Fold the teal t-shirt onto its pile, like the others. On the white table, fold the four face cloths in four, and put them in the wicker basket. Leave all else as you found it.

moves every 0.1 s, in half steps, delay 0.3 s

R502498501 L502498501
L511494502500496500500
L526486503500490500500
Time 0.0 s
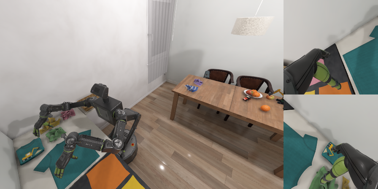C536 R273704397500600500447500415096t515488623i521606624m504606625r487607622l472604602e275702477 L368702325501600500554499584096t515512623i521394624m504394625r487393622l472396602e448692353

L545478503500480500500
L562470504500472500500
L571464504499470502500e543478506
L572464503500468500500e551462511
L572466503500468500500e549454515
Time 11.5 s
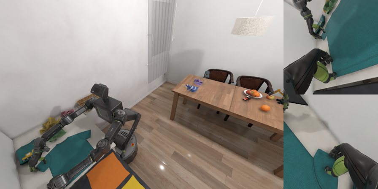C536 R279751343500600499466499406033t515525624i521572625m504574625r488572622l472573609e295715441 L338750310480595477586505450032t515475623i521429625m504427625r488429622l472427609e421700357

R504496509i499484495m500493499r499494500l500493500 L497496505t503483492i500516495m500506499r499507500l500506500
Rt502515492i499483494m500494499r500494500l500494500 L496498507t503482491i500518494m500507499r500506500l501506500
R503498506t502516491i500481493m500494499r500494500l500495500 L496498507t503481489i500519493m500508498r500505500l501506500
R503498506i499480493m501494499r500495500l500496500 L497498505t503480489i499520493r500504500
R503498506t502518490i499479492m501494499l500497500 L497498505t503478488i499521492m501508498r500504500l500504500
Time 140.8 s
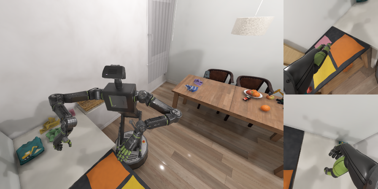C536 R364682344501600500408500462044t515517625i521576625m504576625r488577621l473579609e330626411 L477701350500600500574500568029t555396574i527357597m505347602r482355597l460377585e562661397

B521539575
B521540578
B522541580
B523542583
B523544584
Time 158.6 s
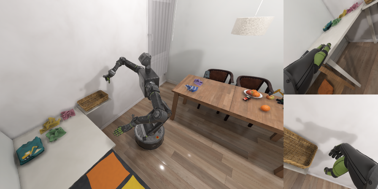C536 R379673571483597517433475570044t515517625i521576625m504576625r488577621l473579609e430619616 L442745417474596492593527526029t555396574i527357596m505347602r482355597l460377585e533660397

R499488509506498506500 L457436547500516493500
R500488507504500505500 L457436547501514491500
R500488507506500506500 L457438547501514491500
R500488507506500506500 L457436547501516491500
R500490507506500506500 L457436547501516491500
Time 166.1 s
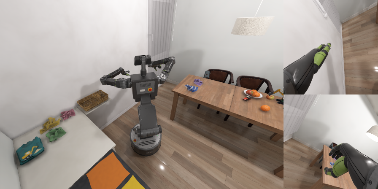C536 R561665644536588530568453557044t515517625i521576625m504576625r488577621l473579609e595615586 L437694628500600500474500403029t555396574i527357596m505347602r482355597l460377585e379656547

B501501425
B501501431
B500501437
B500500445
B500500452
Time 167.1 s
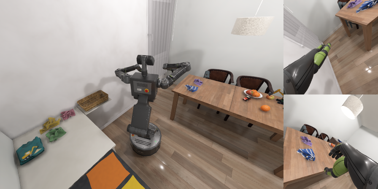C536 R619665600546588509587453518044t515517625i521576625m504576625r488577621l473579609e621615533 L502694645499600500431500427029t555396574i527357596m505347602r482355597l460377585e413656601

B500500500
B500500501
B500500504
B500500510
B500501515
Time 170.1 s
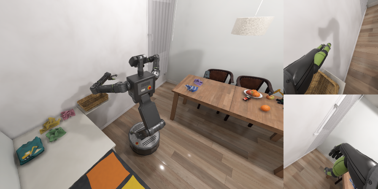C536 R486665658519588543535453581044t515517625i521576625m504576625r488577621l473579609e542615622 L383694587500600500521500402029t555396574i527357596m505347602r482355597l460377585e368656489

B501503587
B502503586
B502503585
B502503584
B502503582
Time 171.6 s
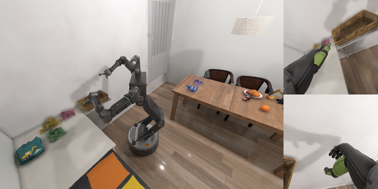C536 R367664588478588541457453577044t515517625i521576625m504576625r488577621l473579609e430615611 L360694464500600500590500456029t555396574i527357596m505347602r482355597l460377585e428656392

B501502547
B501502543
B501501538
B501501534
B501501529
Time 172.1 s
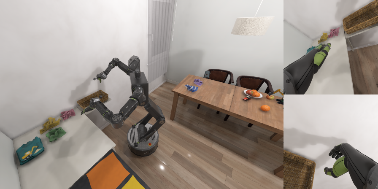C536 R353664560470588536442453567044t515517625i521576625m504576625r488577621l473579609e410615595 L371694437500600500597500475029t555396574i527357596m505347602r482355597l460377585e452656380

B500501524
B500501519
B500501514
B500500509
hold
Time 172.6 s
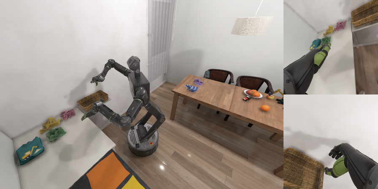C536 R347665542466588532435453560044t515517625i521576625m504576625r488577621l473579609e399615584 L379694422500600500599500487029t555396574i527357596m505347602r482355597l460377585e467656376

B504499504
B511497509
B519494518
B526491526
B533489533
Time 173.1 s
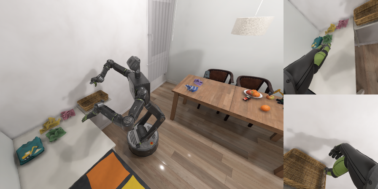C536 R345664538465588531433453557044t515517625i521576625m504576625r488577621l473579609e396615581 L382694418500600499600500491029t555396574i527357596m505347602r482355597l460377585e471656375

B540487539
B546485544
B550484548
B554483552
B556483554
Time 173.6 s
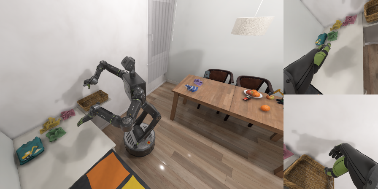C536 R327664522462588527427453550044t515517625i521576625m504576625r488577621l473579609e373616570 L376694407500600499600500501029t555396574i527357596m505347602r482355597l460377585e468656373

B558483556
B557483556
B556483555
B554484552
B550485548
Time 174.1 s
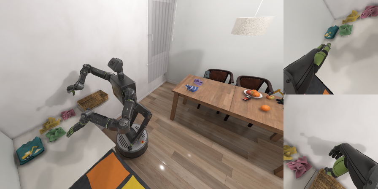C536 R296665487457588519419453535044t515517625i521576625m504576625r488577621l473579609e332615543 L366694384500600499598500520029t555396574i527357596m505347602r482355597l460377585e464656369

B545486544
B540487539
B533489533
B526491526
B519494518
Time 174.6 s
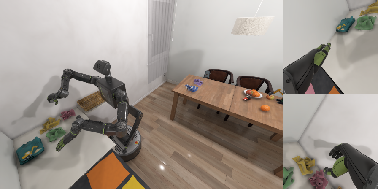C536 R273665448455588511414453519044t515517625i521576625m504576625r488577621l473579609e298615511 L362694360501600500592500538029t555396574i527357596m505347602r482355597l460377585e461656364

B511497510
hold
hold
hold
hold
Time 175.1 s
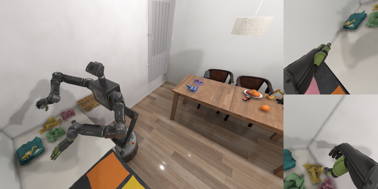C536 R265665429454588507412453512044t515517625i521576625m504576625r488577621l473579609e285615493 L361694348501600500589500546029t555396574i527357596m505347602r482355597l460377585e460656361

hold
hold
hold
hold
hold
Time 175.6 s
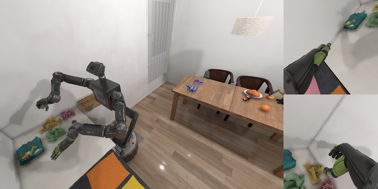C536 R266664429454588506412453512044t515517625i521576625m504576625r488577621l473579609e285615493 L362694349500600500589500546029t555396574i527357596m505347602r482355597l460377585e460656361

hold
Lt502500500i500501501
Lt516514508i499507508m500504504r500501501
Lt522541526i497520519m499516513r502509509l501502503
Lt506571542i495529523m499532519r503522517l504506507
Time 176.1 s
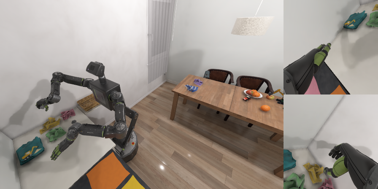C536 R266664429454588506412453512044t515517625i521576625m504576625r488577621l473579609e285615493 L362694349500600500589500546029t555396574i527357596m505347602r482355597l460377585e460656361

Lt466589543i496528519m499535517r504528519l508512513
Lt445578526i497520510m500527510l509513512
Lt453549508i499510504m500517504r502516507l507509508
Lt476524497r501511504
Lt488509497l502505504
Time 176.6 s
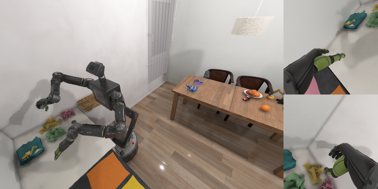C536 R266665429454588506412453512044t515517625i521576625m504576625r488577621l473579609e285615493 L362694349500600500589500546066t568462616i522384620m504377621r485375614l464383592e460656361

Lt493504499
hold
hold
Lt499500500
hold
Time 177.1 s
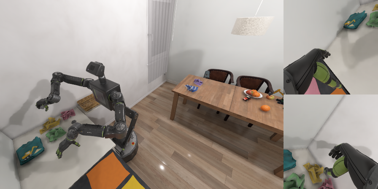C536 R266665429454588506412453512044t515517625i521576625m504576625r488577621l473579609e285615493 L362694349500600500589500546096t517512623i521394624m504394625r487393621l471396602e460656361

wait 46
R506514501502496501500 L507500504503500502500t500499501i500501501m500501500r500501500
R512532503502490504500t500499500m500501500r500501500l500501500 L515500506509500505500t500497501i500503501m500503500r500503500l500502501
R517550503502484504500 L524502507514500508500
R521562503504480505500i500501500m500501500 L528504507516500509500t500496501i500504501m500504500r500504500l500503502
R524570502506478506500t500499500e494524487 L532504509517500510500t500492502i500506501
R524572502504478505500t500499500i500502500m500501500r500501500l500501500e496524484 L532506509520500509500t500496500i500504500m500504500r500504500l500501501
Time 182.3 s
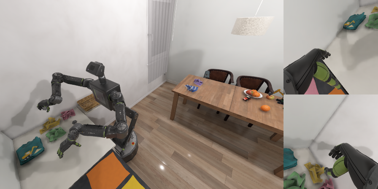C536 R267669429452588505413452507044t515517625i521576625m504577625r488577621l473579609e285617493 L363695349498600504589500546096t515511623i521396625m504395625r487395621l472397603e462656361

R526572503504478505500i500501500 L533506507520500509500t500491502i500505501m500502500l500502501
R524570502504478505500t500499500i500501500m500501500r500501500l500501500 L531506506517500510500t499499499i500501500m500504500r500504500l500503502
R524570502506478506500t500499500r500501500l500501500 L530504508517500510500t500494501i500505501
R523570504506478506500t500498500i500501500m500501500r500501500l500501500e500532472 L531506511520500509500t500500499i500502500m500504500r500504500l500503501
R523572504504478505500e500534472 L532506509520500509500t500497500i500502500m500502500
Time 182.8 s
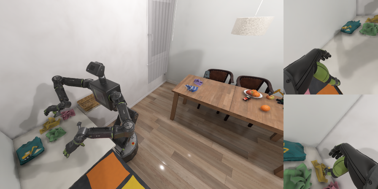C536 R273688429448585499416448487047t515516625i521578625m504578625r488578621l473580609e283624490 L371697352489597521589500546085t516502625i521403626m504400625r487400621l472400605e473657365

R522570501504478505500i500501500m500501500r500501500l500501500e494546483 L530506508517500510500t500489500i500505500m500504500r500504500l500503501
R523572504504478505500i500501500m500501500e492570493 L530506508517500510500t500499500i500499500m500501500
R521572503504478505500t500499500i500501500m500501500r500502500l500501500e490576506 L531506511518500508500t500491500i500505500m500504500r500504500l500503502
R520572505504478505500i500501500m500501500r500501500l500501500e495578509 L531506511520500509500t500502500i500499500m500501500e515498511
R520570505504478505500e497574512 L529506510520500509500t500491500i500505500m500503500r500504500l501503502e523502516
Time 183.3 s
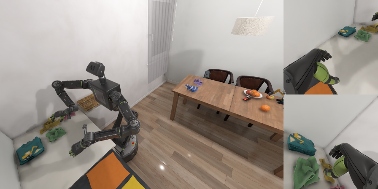C536 R279708429444583492423445468050t515514625i521579625m504579625r488579621l472581609e282635484 L379698354481591537589500546072t515494625i521408626m504405625r487406621l472405607e482658370

R515572502504482505500e501576514 L532508509517500510500t500503499i500502499m500504500e523500516
R505570499502490504500e505576515 L531506511517500510500t500497500i500502500m500502500r500503500l501503501
R497572498e508574518 L529508510520500509500t500503499i500501499m500504500r500502500l500502500
R491570499e510570522 L527508509518500508500t500496500i500502500m500502500r500503500l500501500
R491558499e510556519 L524506507515500506500t500487499i500507500m500504500
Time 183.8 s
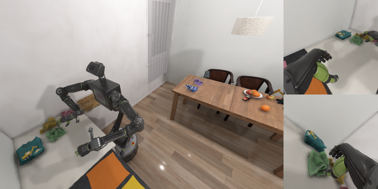C536 R284728428443581485433444452051t515514625i521580625m504580625r488581621l472582609e281655486 L387700357473581552589501546065t515491625i521412626m504409625r487411621l473410609e490657374

R493542500e509542517 L518502508510500506500t500497500i500502500m500501500l499498499
R497520501 L510500506505500503500t500504500m500502500l499500500
hold
L499498502l500500499
Lm500501500l499495498
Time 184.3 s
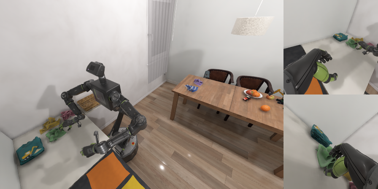C536 R282743428443581485433444452051t515514625i521580625m504580625r488581621l472582609e283672490 L393702359467571563589500546055t515485625i521416625m504413625r487414621l474415610e494656378

hold
hold
L500498504
L500498507l500500499
hold
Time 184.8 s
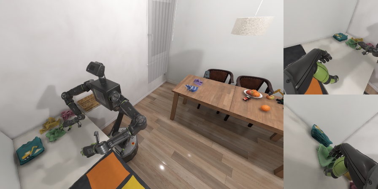C536 R283743427443581485433443452051t515514625i521580625m504580625r488581621l472582609e284673490 L393702359468571563589500546062t515491625i521414625m504414625r487414621l473416611e494656378

hold
Ll499494498
hold
R496502502
R490510501e501508510
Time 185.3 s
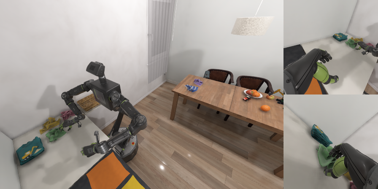C536 R283743428443581485433443452051t515514625i521580625m504580625r488581621l472582609e284673490 L393702360468571563589500546062t515491625i521414625m504414625r487414621l474419611e495656378

R485514498e501512514
R483512497e502512513
R482506494
R482500492 L499496502
R480498491
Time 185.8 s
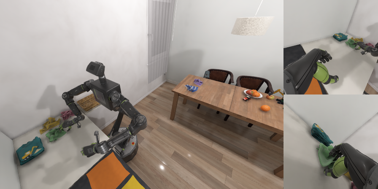C536 R280745427443581485433444452051t515514625i521580625m504580625r488581621l472582609e284674492 L393702360468571563589500546062t515491625i521414625m504414625r487414621l474416611e495656378

R480498491
R480498491
R483498493
R487498495t500503500i500499500m500499500r500494500l500494500
R492500498t501510499i500495500m500497500
